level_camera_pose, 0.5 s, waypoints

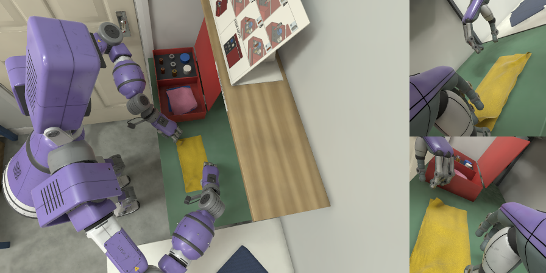R 109 1021 215, -3 99 16, 15 -16 98, 41, tips 15 24 124, 21 90 125, 4 70 125, -13 70 122. L -41 1046 386, 20 97 -9, -89 22 40, 19, tips 15 -25 124, 21 -68 125, 5 -51 122, -13 -69 122. Base. Camera 1113, 10 93 36, 99 -11 0
R527755304497599516515484598041t500500500i500500500m500500500r500500500 L490762347520597491411522540019t500500500i500500500m500500500r500500500 B500500500

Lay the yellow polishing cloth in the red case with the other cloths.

R527756304498599516513484598054t500487500i500493500m500513500r500513500 L491761346519598491413521544032t500505500i500495500m500481503r500495500
